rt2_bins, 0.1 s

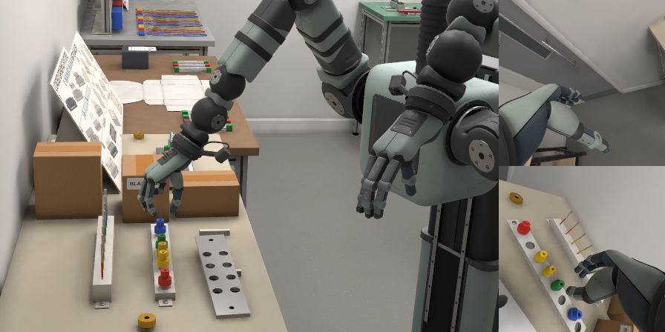R 517 -201 105, -1 0 -100, 99 -15 -1, 26, tips 12 20 105, 20 59 106, 5 59 106, -9 34 55. L 470 383 329, 0 0 -100, -97 -23 1, 81, tips 13 10 103, 18 -89 104, 3 -89 105, -11 -90 102. Base. Camera 1155 1148 718, -49 -80 -33, -86 51 4

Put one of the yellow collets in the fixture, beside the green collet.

0 132 135 122 128 128 131 172 128 128 128 128 128 128 128 128 128 128 128 128 128 128 128 128 128 128 0 128 128 128 128 128 128 128 128 128 128 128 128 128 128 128
